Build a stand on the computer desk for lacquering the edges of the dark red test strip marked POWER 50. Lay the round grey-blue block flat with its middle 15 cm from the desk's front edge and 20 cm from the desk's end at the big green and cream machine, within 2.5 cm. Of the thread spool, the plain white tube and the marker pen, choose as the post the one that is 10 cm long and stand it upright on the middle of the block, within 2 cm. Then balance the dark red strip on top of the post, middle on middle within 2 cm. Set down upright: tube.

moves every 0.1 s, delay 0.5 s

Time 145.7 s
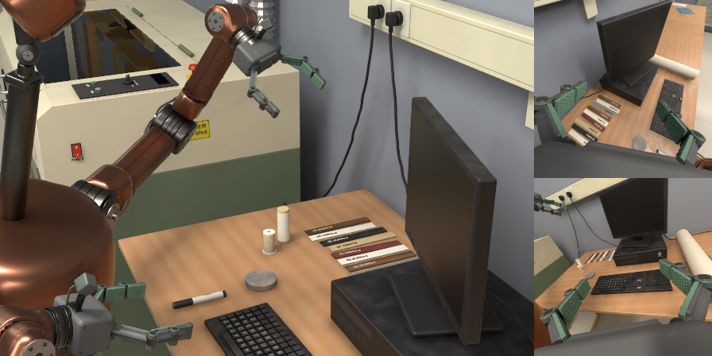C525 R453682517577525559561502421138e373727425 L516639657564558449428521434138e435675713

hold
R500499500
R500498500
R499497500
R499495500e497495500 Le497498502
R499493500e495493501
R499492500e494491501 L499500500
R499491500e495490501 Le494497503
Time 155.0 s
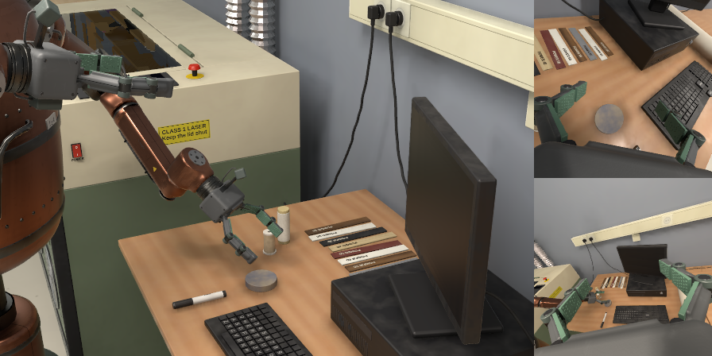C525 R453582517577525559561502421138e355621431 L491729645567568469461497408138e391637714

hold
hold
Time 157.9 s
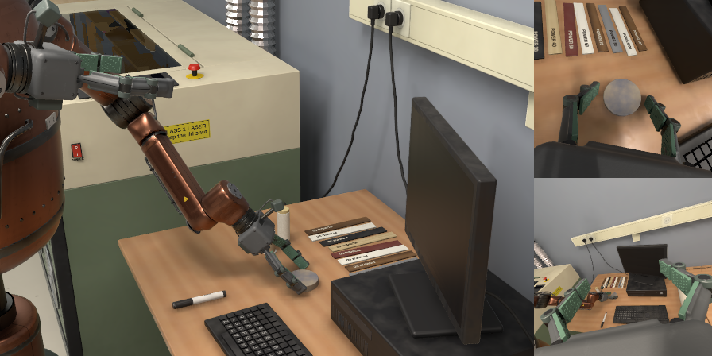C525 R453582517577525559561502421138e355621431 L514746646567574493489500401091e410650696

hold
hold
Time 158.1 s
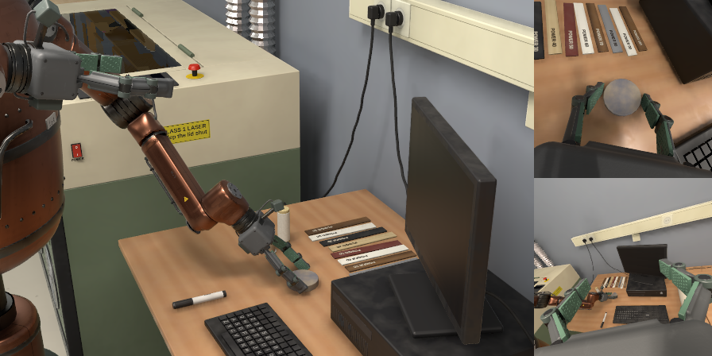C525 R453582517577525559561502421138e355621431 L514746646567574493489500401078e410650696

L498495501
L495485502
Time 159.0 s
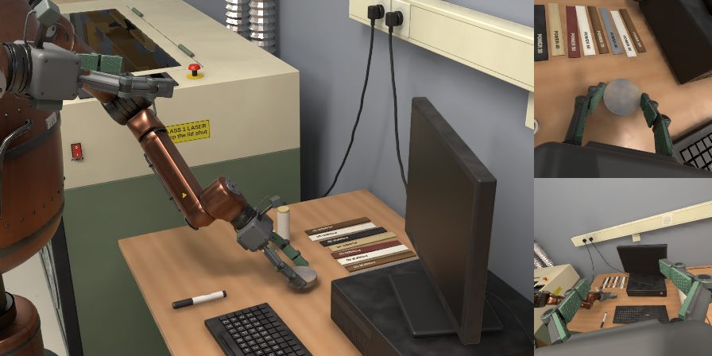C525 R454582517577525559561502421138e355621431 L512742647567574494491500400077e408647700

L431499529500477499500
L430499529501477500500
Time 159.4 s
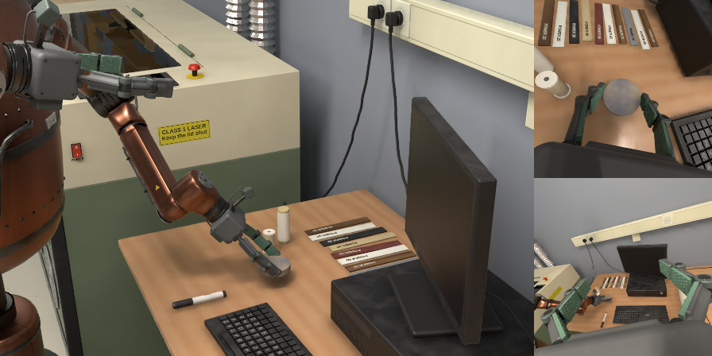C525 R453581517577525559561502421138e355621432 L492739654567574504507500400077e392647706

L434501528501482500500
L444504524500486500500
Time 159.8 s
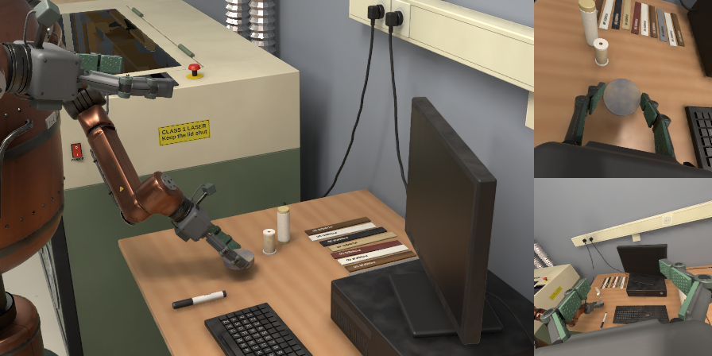C525 R453582517577525559561502421138e355621432 L470739663564574521531500405077e374648707

L485519506
L492517503
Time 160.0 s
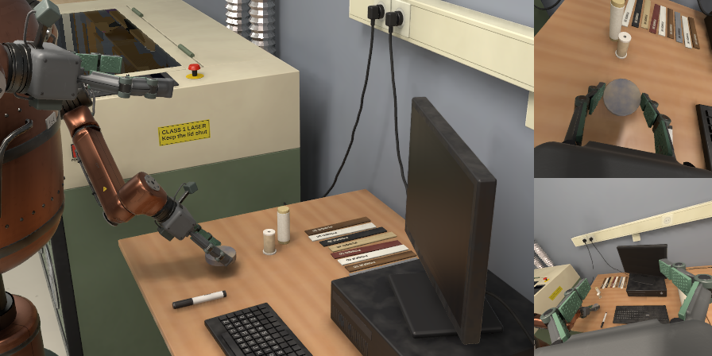C525 R453582517577525559561502421138e355621432 L459739668561574528542500409077e366648708

L496511501
hold
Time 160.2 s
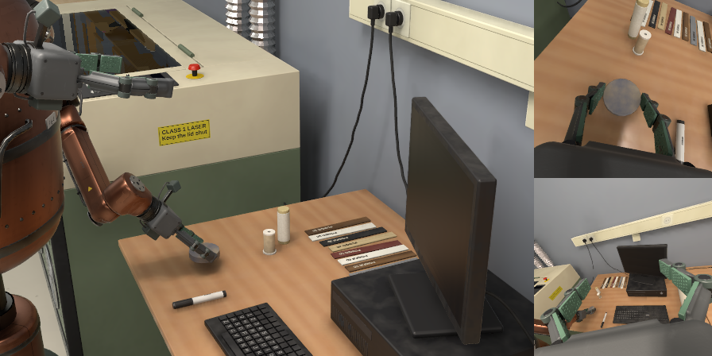C525 R453581517577525559561502421138e355621432 L450739672559574533549500413077e360647707

hold
hold
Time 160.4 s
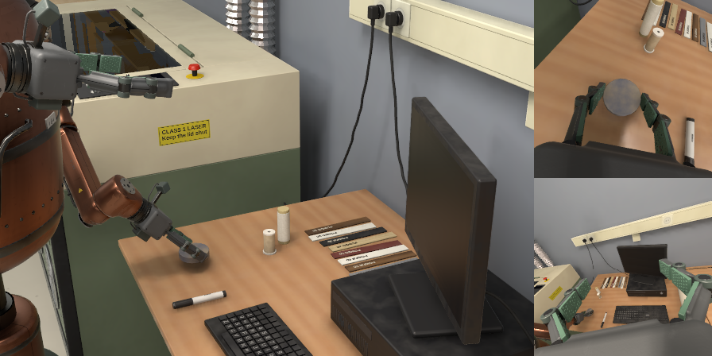C525 R453581517577525559561502421138e355621431 L445742673558574534551500414077e358647706

L500500500500499500522
hold
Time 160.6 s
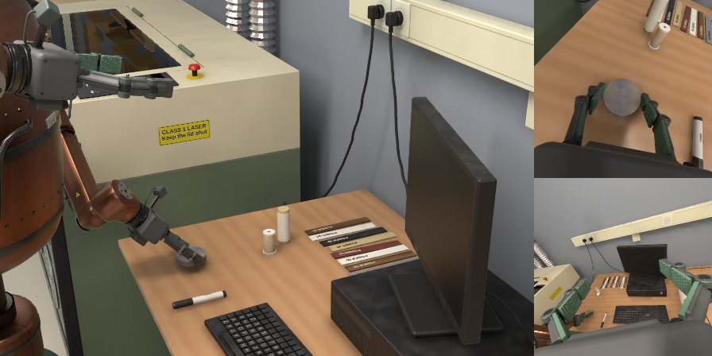C525 R453582517577525559561502421138e355621431 L444745674558574535552500414077e358648706

hold
L500500500
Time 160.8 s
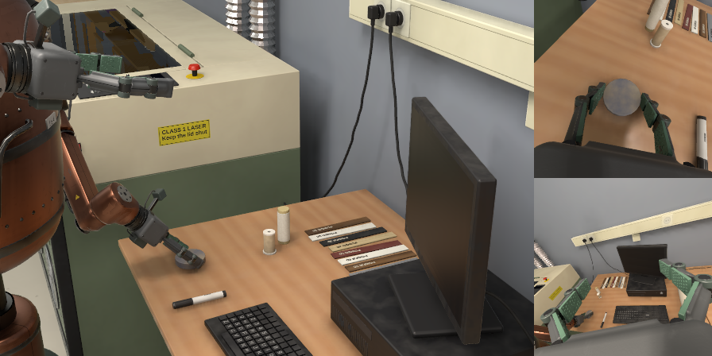C525 R453581517577525559561502421138e355621431 L444746674558574535552500414077e358648706

hold
hold
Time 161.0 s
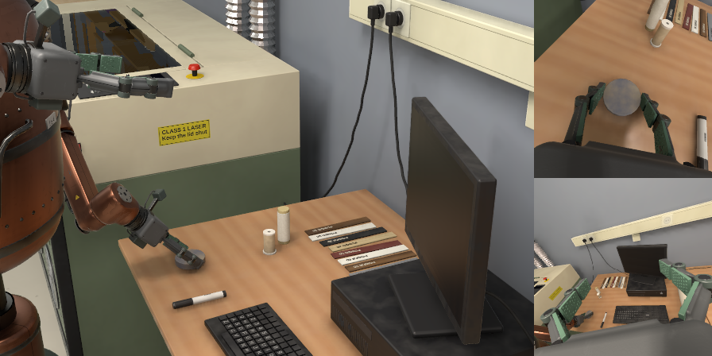C525 R453582517577525559561502421138e355621431 L444746674558574535552500414077e358648705

L500499500
L501491500
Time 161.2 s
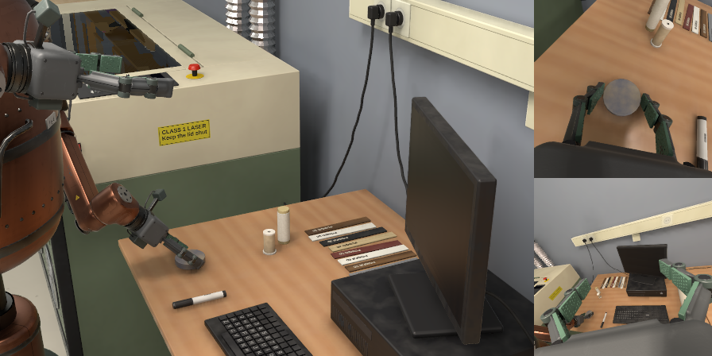C525 R453581517577525559561502421138e355621431 L444746674557574535552500415088e358649705

L505481501
L516469505500499500500
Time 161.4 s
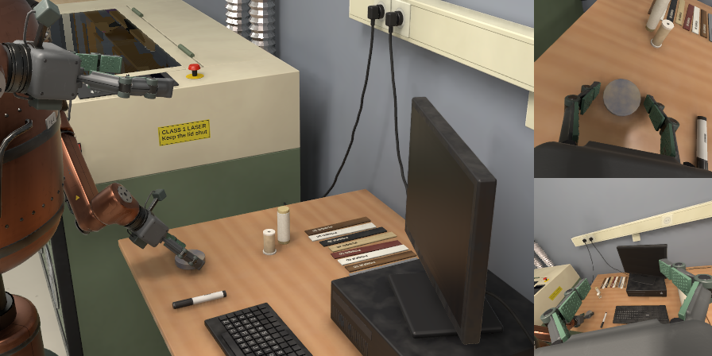C525 R453582517577525559561502421138e355621431 L444746674557574535552500415099e358649705

L528462509500498500500
L541459513500496500500
L549461514500494500500
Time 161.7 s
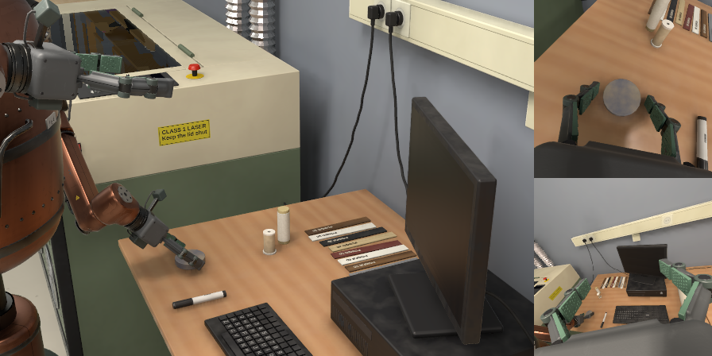C525 R453582517577525559561502421138e355621431 L444746674557574535552500415099e358648705

L556467516500493500500
L560474517500492500500
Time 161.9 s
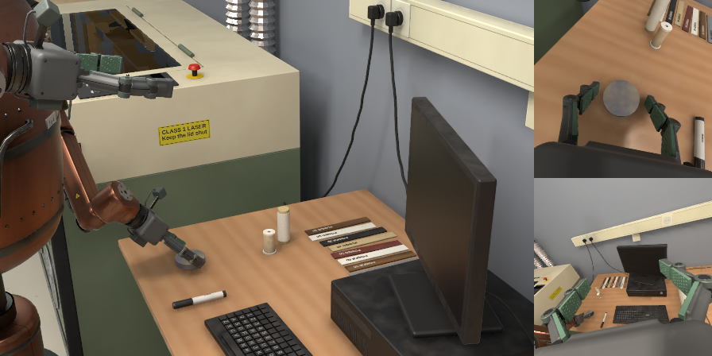C525 R453582517577525559561502421138e355621431 L445742674557574535552500415099e358647707

L563483518500492500500
L564490519501492500500
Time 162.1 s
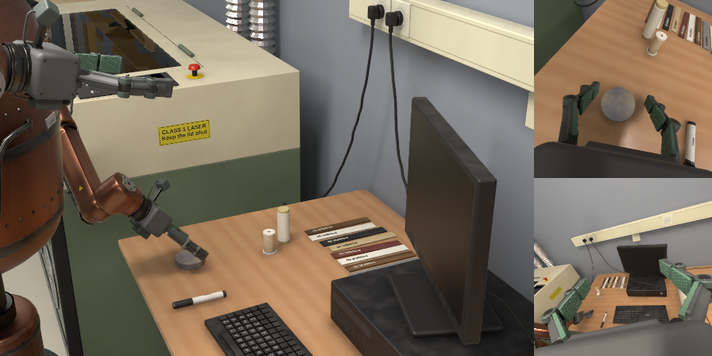C525 R453581517577525559561502421138e355621432 L450736675557574536553500415099e361645709

L563500518501493500500
L558507517500494500500
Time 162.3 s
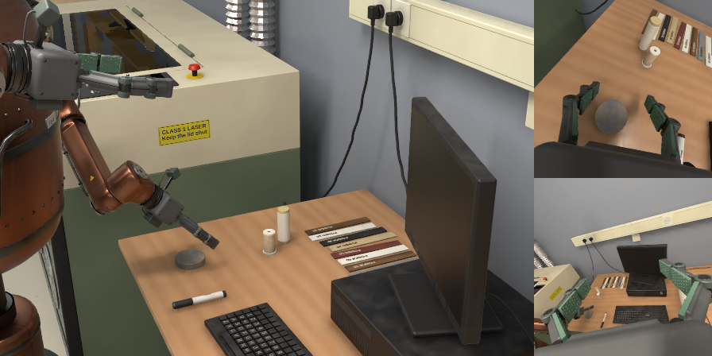C525 R453582517577525559561502421138e355621432 L458730678556574538556500417099e367644711

L547512514500495500500
L534512510
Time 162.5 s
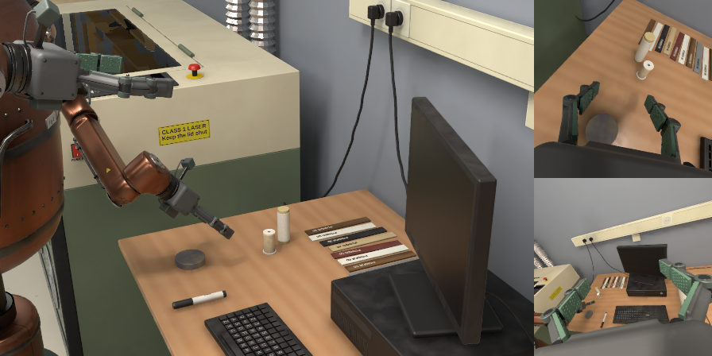C525 R453582517577525559561502421138e355621431 L467726681554574540560500420099e374645710

L520509505
L509505502
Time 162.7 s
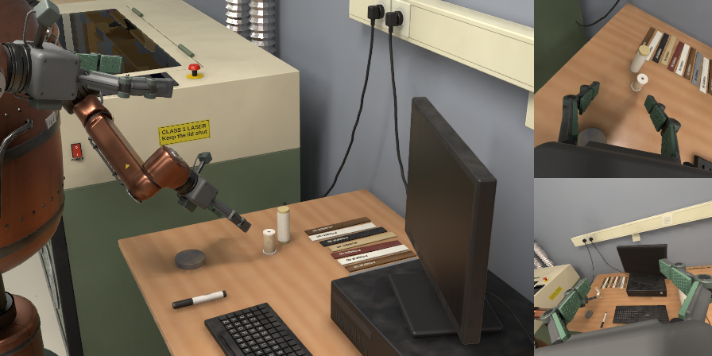C525 R453582517577525559561502421138e355621431 L478725684552574543563500422099e381646708

hold
hold
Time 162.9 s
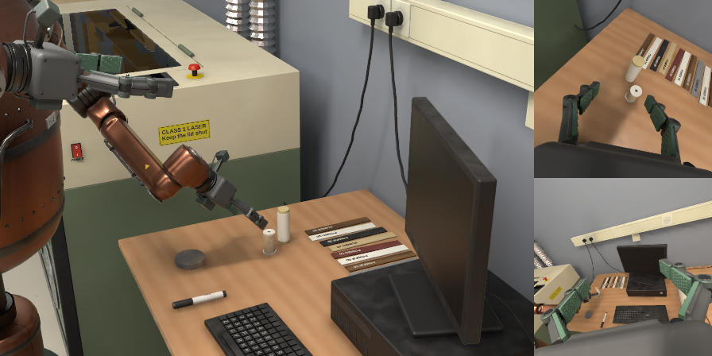C525 R453582517577525559561502421138e355621431 L487726687550574545566500425099e388648706

hold
L508504505500500500460
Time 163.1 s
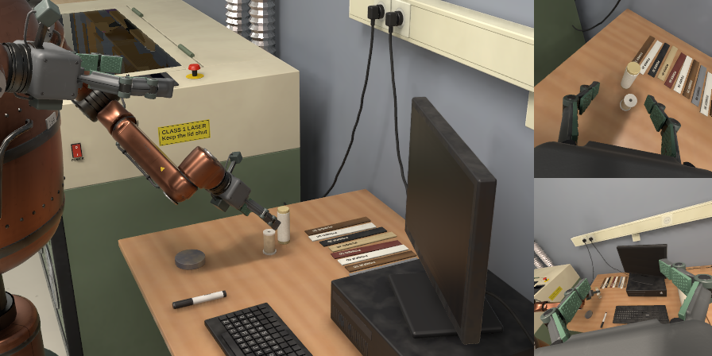C525 R454582517577525559561502421138e355621431 L492728689550574545567501426099e391649704

L516507510500500500460e507504495
L523510515500500500460
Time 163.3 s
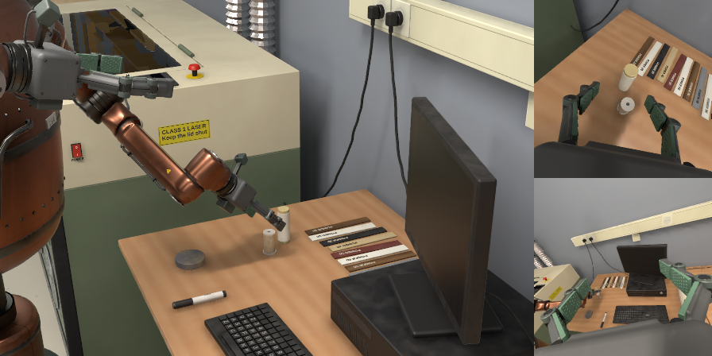C525 R453582517577525559561501421138e355621431 L494729689549574546567501426099e391650704

R500500500 L525512518500500500461
L523511518
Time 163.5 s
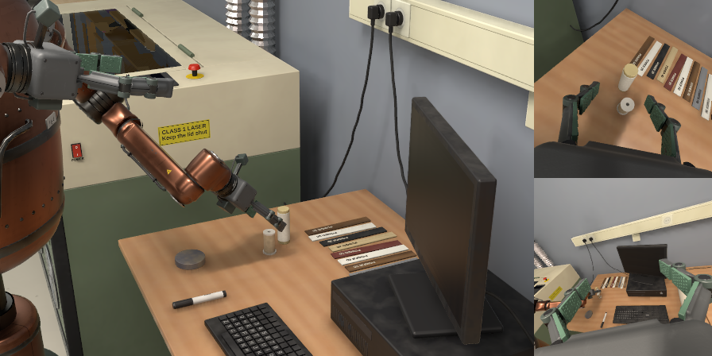C525 R453582517577525559561502421138e355621431 L494729689550574545567500426099e391650704

L519508515
L512505510
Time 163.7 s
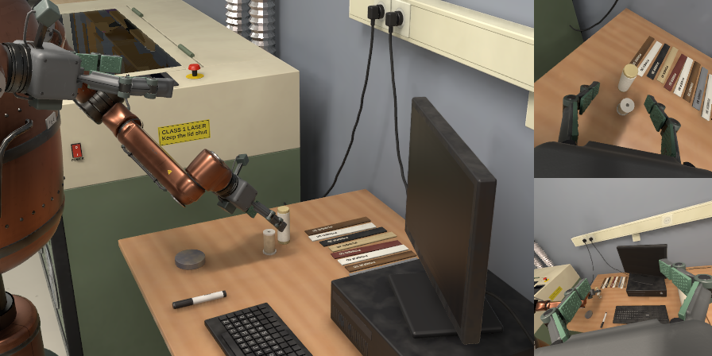C525 R453582517577525559561502421138e355621431 L496730690550574546567500426093e393650703

hold
hold
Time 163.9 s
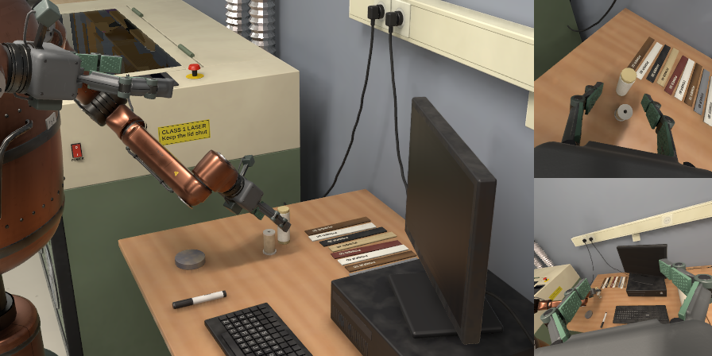C525 R453582517577525559561502421138e355621431 L500732693549574546567501426077e395651702

L500500501
hold
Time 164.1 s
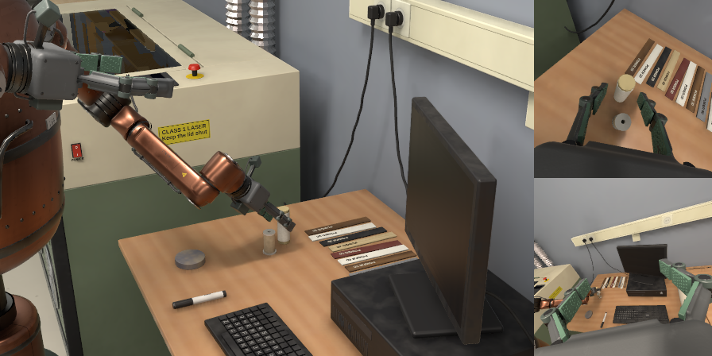C525 R453582517577525559561502421138e355621431 L503734696550574546567501426059e397651701

hold
L500500500500500500468
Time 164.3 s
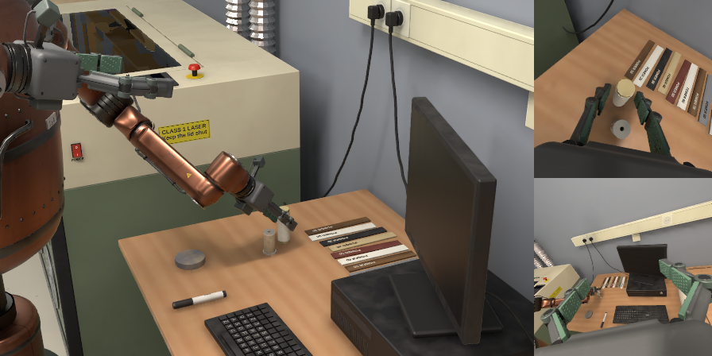C525 R453582517577525559561502421138e355621431 L505734697550574546567501426054e398651701

hold
hold
hold
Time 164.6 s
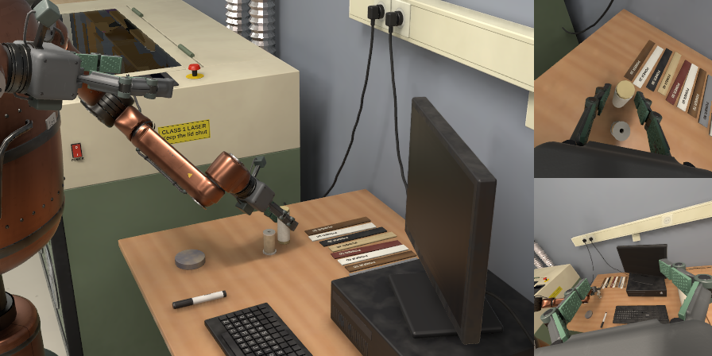C525 R453582517577525559561502421138e355621431 L505734697550574545567500426054e398651701

hold
hold
hold
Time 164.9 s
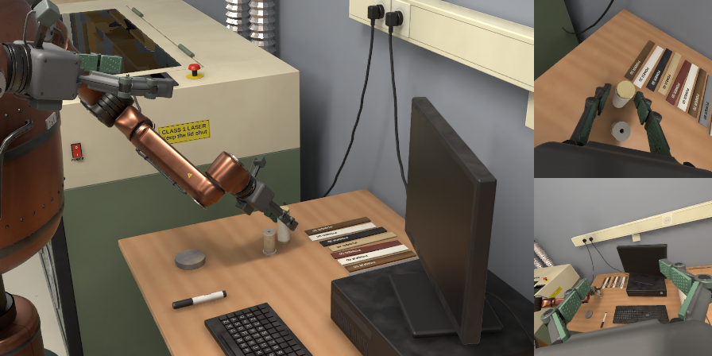C525 R453582517577525559561502421138e355621431 L505734697550574546567500426049e398651701

L500500500500500500492
L499494500
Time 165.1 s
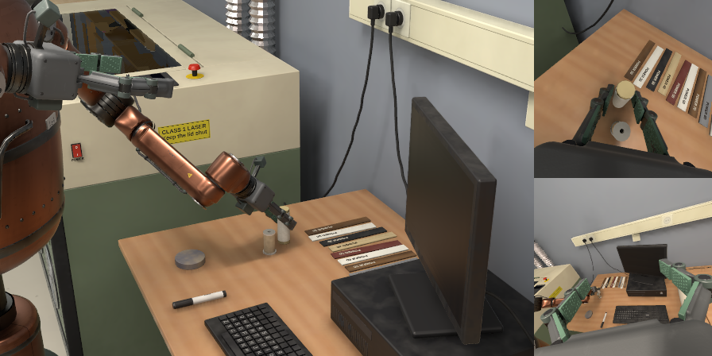C525 R453582517577525559561502421138e355621431 L505734697550574546567501426033e398651701

L497485500500500500504
L487476503
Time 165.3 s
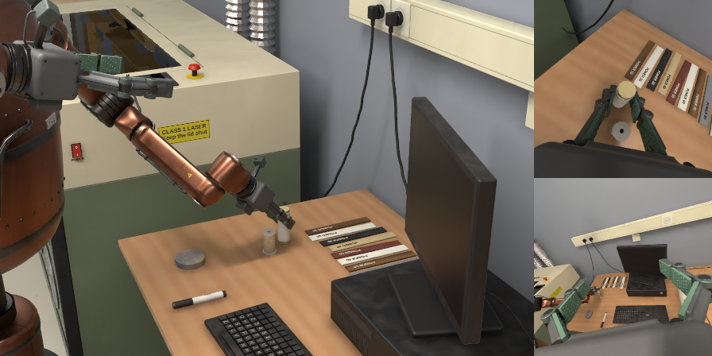C525 R453582517577525559561502421138e355621431 L505734697550574546567501426030e398651701

L470473506500502500500
L452477507500503500500
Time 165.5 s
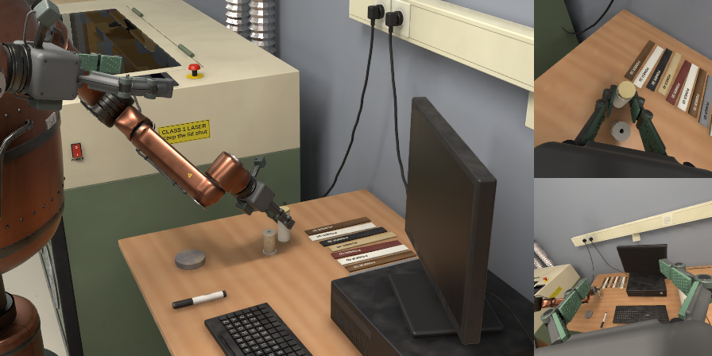C525 R453582517577525559561502421138e355621431 L505734697550574546567501426029e398651701

L439484506500505500500
L433491502500506500500
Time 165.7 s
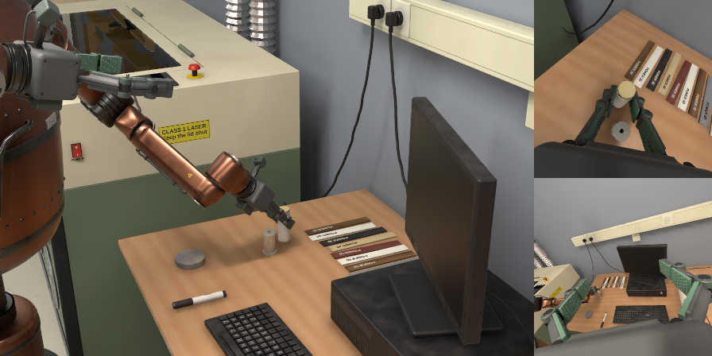C525 R453582517577525559561502421138e355621431 L505734697550574545567500426029e398650702

L430495494500508500500
L431497486500508500500
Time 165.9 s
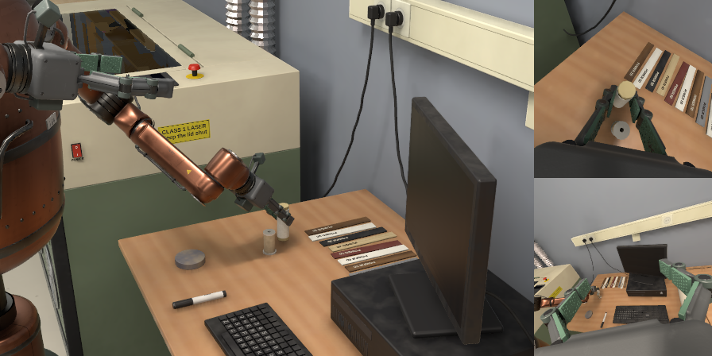C525 R454582517577525559561502421138e355621431 L503730697550574545567500426029e395647705

L432497479500508500500e448485510
L435497471500508500500e452489505
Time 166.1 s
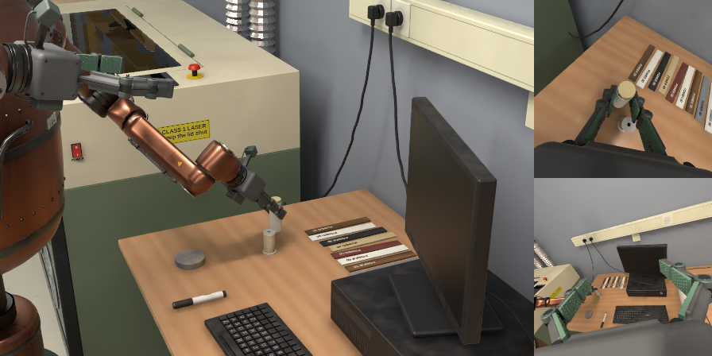C525 R453582517577525559561502421138e355621431 L495726699551574544566500424029e387643710

L438497464500508500500
L443497457500508500500
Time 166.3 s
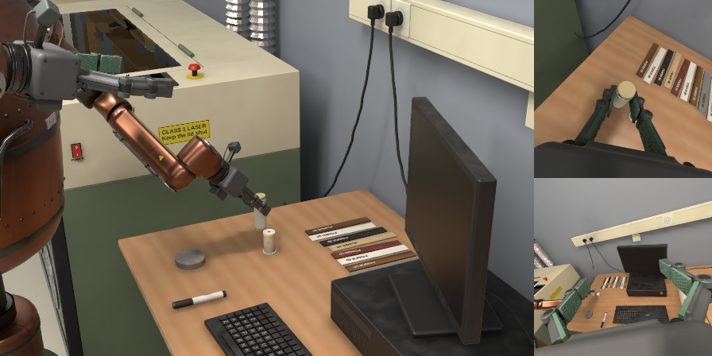C525 R453582517577525559561502421138e355621432 L484725699552574542563500422029e379639714

L448498452500507500500
L459503456
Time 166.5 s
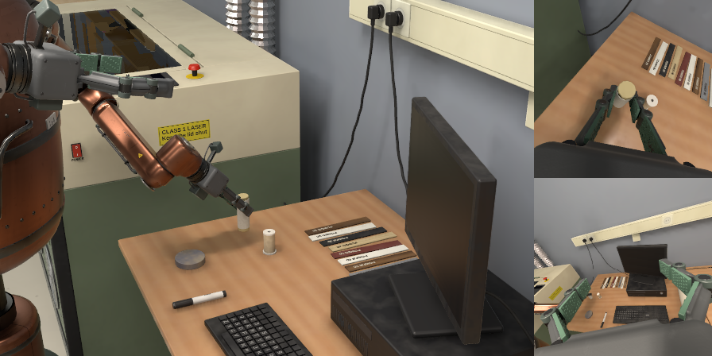C525 R453582517577525559561502421138e355621431 L473724696554574540559500419029e371636716

L471510467500503500500
L484513481
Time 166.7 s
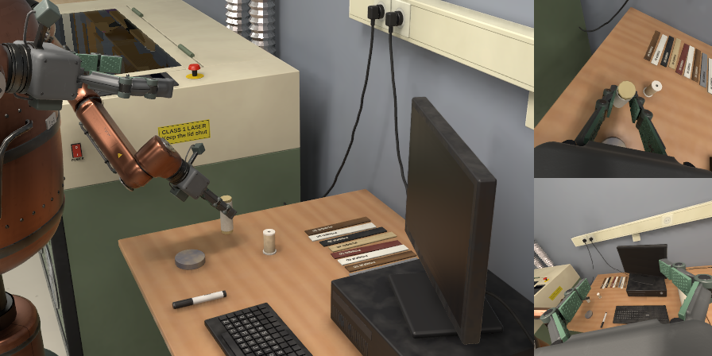C525 R453582517577525559561502421138e355621431 L462724692556574537555500417029e363635717

L493510491
hold
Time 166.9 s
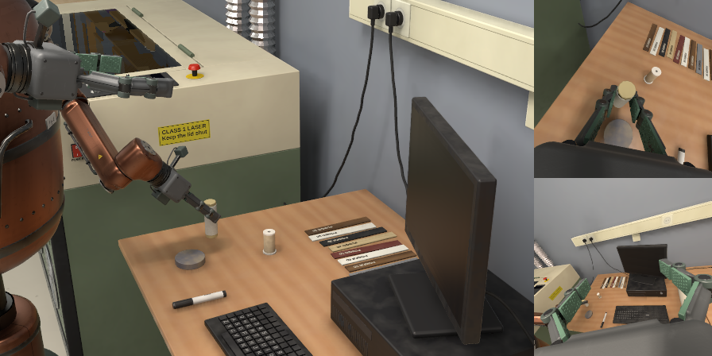C525 R453582517577525559561502421138e355621432 L453723684558574535551500414029e358635716

hold
hold
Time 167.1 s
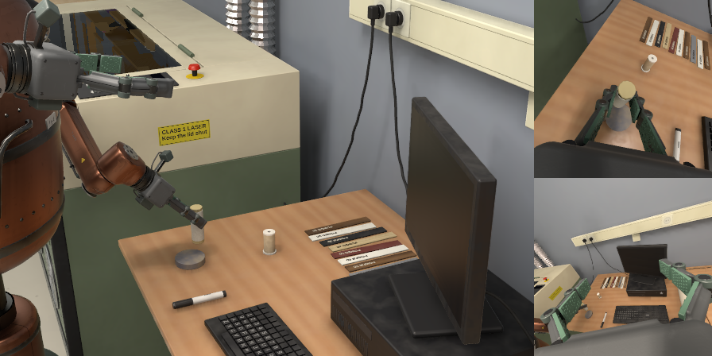C525 R453582517577525559561502421138e355621431 L446724677559574533549500413029e354638713

L500503500
L500507501
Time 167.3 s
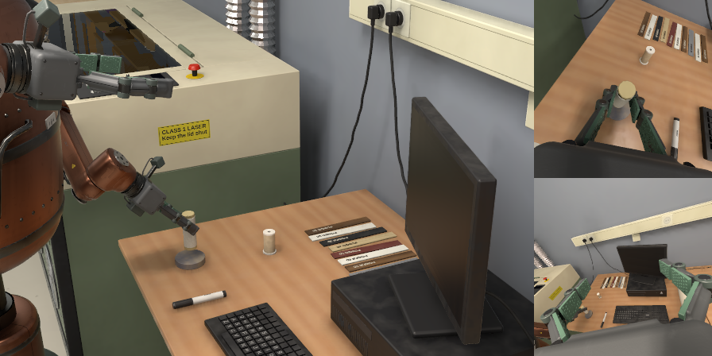C525 R453582517577525559561502421138e354621431 L444726674559574533549500413029e353639712

L499509501
L499510501
